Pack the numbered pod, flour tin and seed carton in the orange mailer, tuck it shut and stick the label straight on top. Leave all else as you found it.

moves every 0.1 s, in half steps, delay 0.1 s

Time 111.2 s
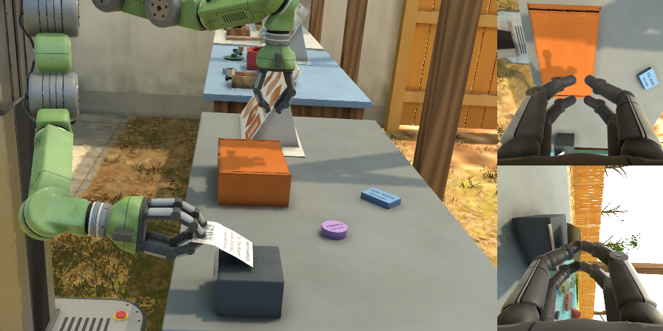C522 R487617468600508503508400500000t518496646i518507646m482504646r482493646e405581536 L520594589500600500600500507012t519514647i518486647m482486646r482514647e452543623

R541498593501500490500
R542502597501498490500
R540500597501498490500
R540500595500498488500
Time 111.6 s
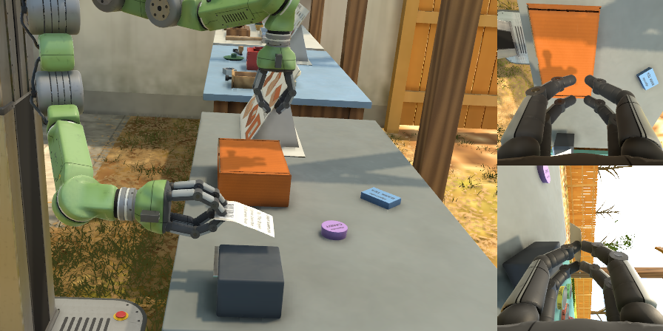C522 R495616485600502503502400500000t519496646i518506646m482504646r482494646e403583547 L521594589500600500600500507012t519514647i518486647m482486646r482514647e452542623

R542502595500498488500
R542504595501500490500
R542502597499500490500
R540502597499498490500
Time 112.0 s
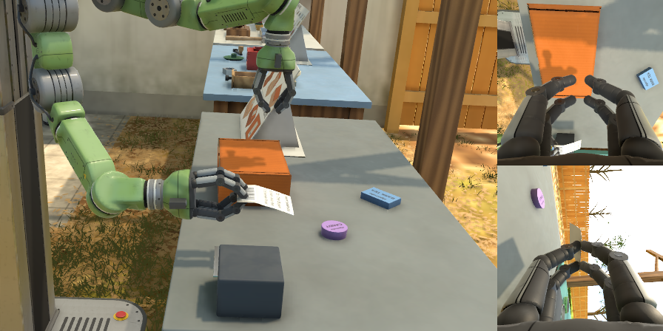C522 R506617508600493504493400500000t519496646i518506646m482504646r482494646e397583556 L520594589500600500600500507012t519514647i518486647m482486646r482514647e452542623

R542500595501498490500
R544494595501498492500
R545482593499498494500
R545474591499500494500
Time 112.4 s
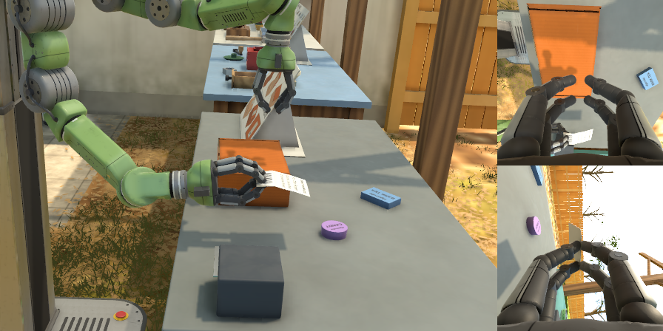C522 R515616528599487504487401499000t519496646i518506646m482504646r482494646e394583554 L520594589500600500600500507012t519514647i518486647m482486646r482514647e452542623

R547470590
R545472593
R541472591501498504500
R526478585499498510500
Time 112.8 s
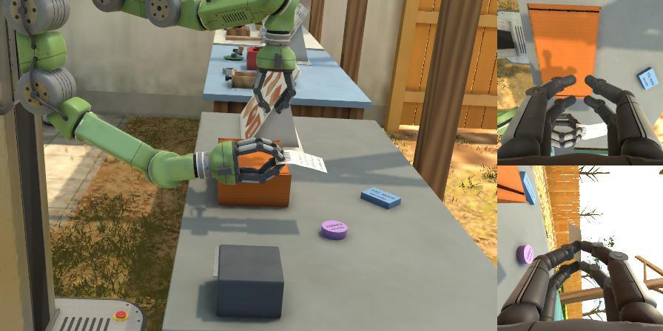C522 R526610547599485504485401500000t519496646i518506646m482504646r482494646e396583552 L520594589500600500600500507012t519514647i518486647m482486646r482514647e452542623

R513480581498498516500
R489486578499498518500
R458492577500498514500
R436496574500498512500
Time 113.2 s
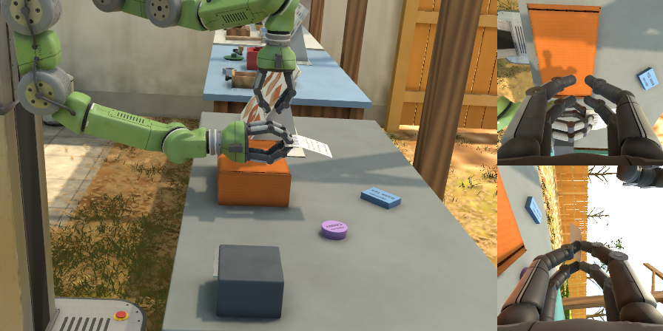C522 R526607564600497505497400500000t519496646i518506646m482504646r482494646e391581549 L521594589500600500600500507012t519514647i518486647m482486646r482514647e452542623

R427496571499498510500
R423500569499498510500
R420504566499498510500
R425506557499498508500
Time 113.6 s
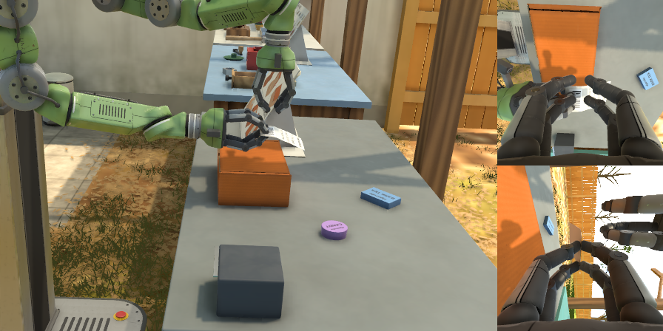C522 R511607580600505506505400500000t519496646i518506646m482504646r482494646e383577541 L520594590500600500600500507012t519514647i518486647m482486646r482514647e452542623

R441506543
R461504528500500502500
R480502515
hold
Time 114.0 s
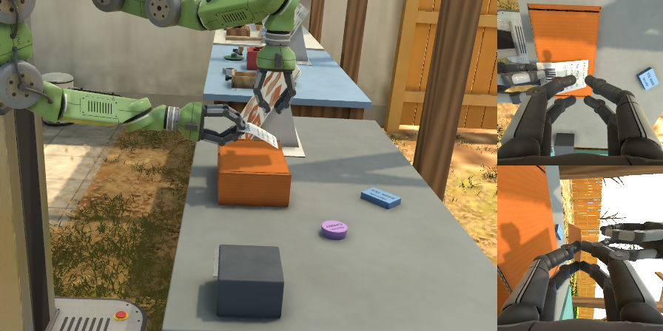C522 R500608588599509507509400500000t519496646i518506646m482504646r482494646e384575535 L520594589500600500600500507012t519514647i518486647m482486646r482514647e452542623

hold
hold
R498516502499498504500
R500532502499498508500 L496502501
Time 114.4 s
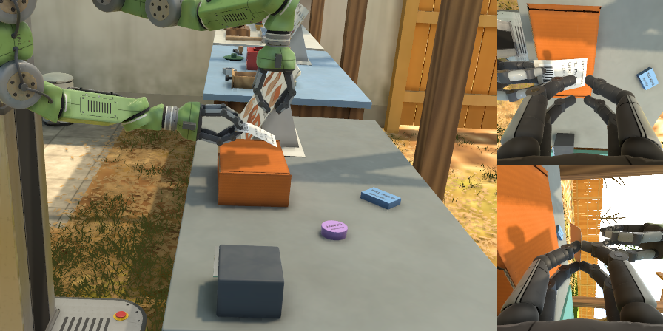C522 R500609588599509507509400500000t519496646i518506646m482504646r482494646e384575536 L520594589500600500600500507012t519514647i518486647m482486646r482514647e452542623

R500536500498500516500 L496520503
R498530500498500527500 L496542503
R498520502497500533500i499477487r499520489 L496560503
R500512502497500533500 L494568501
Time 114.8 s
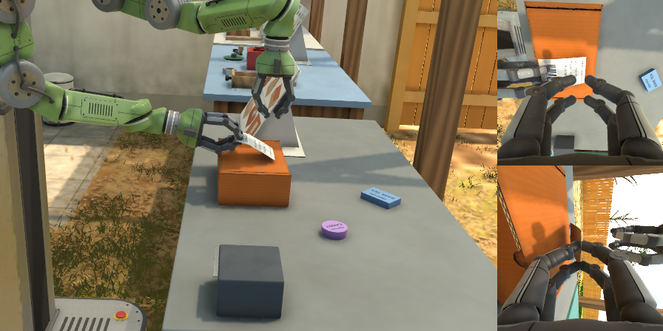C522 R500617588597524507524403502000t519496646i518506646m482504646r482494646e384574537 L520601590500600500600500507012t519514647i518486647m482486646r482514647e451546624

R500508502497500535500 L494570501
R500504502499500535500 L496568503
R500500502498500531500 L498558502
R498502502497500525500 L498546502
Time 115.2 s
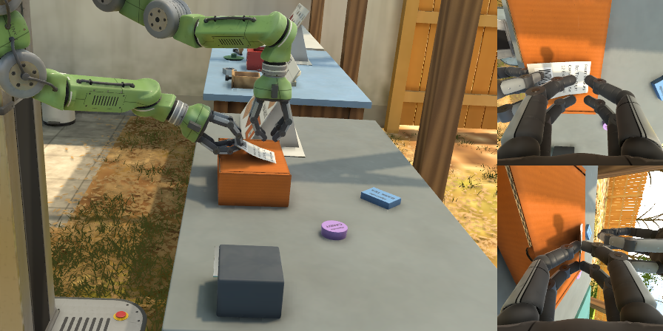C522 R500619588588547506547412503000t519496646i518506646m482504646r482494646e386569540 L519616590499600500600501507012t519514647i518486647m482486646r482514647e451551624

L498532502
L496526501
R498498502500500502500 L498518500
R498498502 L498514500
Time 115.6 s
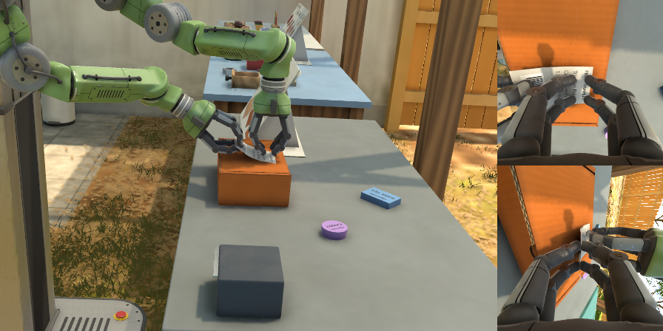C522 R500619588584554506554416504000t519496646i518506646m482504646r482494646e386568541 L520623590500600500600500507012t519514647i518486647m482486646r482514647e451552624

R498500500500500500500 L498512502
L496512503
L496512503
L496516503
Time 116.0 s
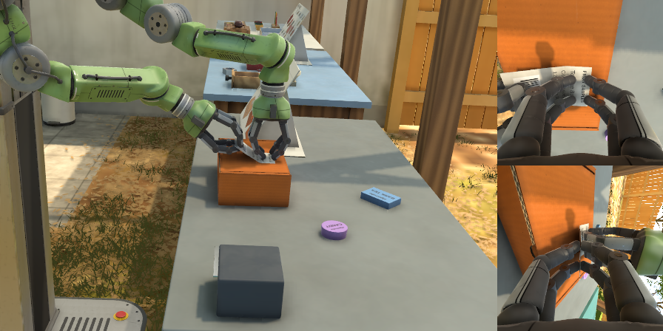C522 R500619588584554506554416504000t519495646i518506646m482505646r482494645e387568541 L520625590500600500600500507012t519513647i518486646m482486646r482514647e451552624

R498498500 Lt499502500
hold
Lt499504501
Ri499478488m499480489r499519490 Lr500502501
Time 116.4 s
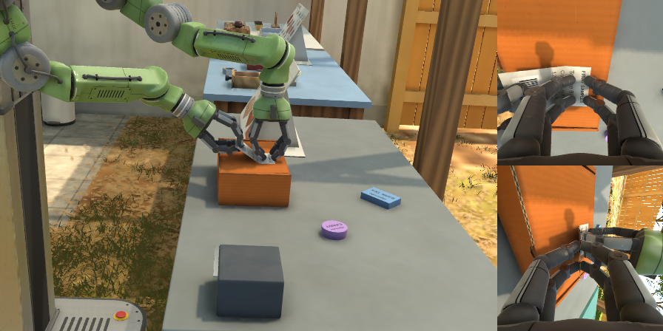C522 R500619588584555506554416504000t519495646i518506646m482505646r482494645e387568541 L520625590501600500600499507012t518513646i518485646m482486646r482513646e451552623

Rt500512494i499483491m499485492r499515493
Rt500504498i500494498m500495498r500505498 Lt500504501r500503501
Rt500499500i500501500m500501500r500499500
Rt500499500i500501500m500501500r500499500 Lt500504502m500499501
Rt500498500i500502500m500502500r500498500 Li500501501r500503502
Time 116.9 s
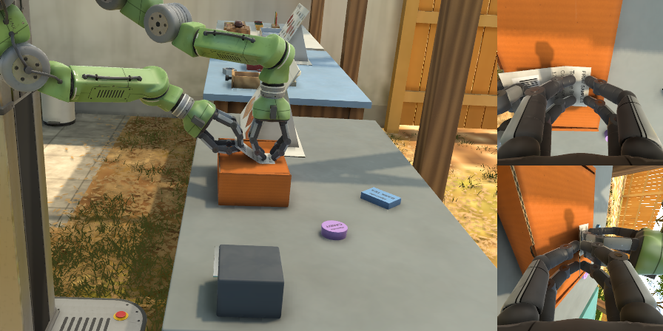C522 R500619588584554506554416504000t519493647i518507647m482506646r482492646e387568541 L520625589501600500600499507013t518514646i518485646m482486646r482513646e451552623

Rt500498500i500502500m500502500r500498500 Lt501500500i500504499m500503499r500498500
Rt500494500i500506500m500506500r500494500 Lt500496499i500509497m500508497r500493498
R498498500t500487499i500511500m500512500r500487500 Li500507498m500506498r500494498
R496498501t500485499m500512500r500484500 Lt500498500i500503499m500503499r500496499
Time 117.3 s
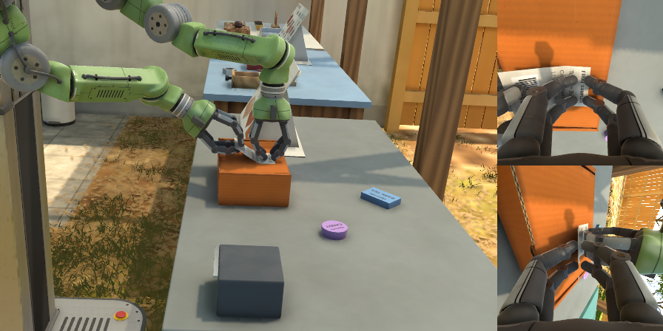C522 R500619588584554506554416504009t519487647i518512646m482511646r482487646e386568541 L521626589501600500600499507004t518511645i518492645m482492644r482509645e451552623

R494498501t500487498i500508500r500485499 Lt500503502i500494502m500494502r500505502
R492498501i500504500r500489500 Lt500505502i500493502
Ri500499500m500499500r500497500 Lt500507503i500493502m500493502r500507502
R494500501t500508499i500489497m500490497r500512498 Li500494502m500494502r500507502
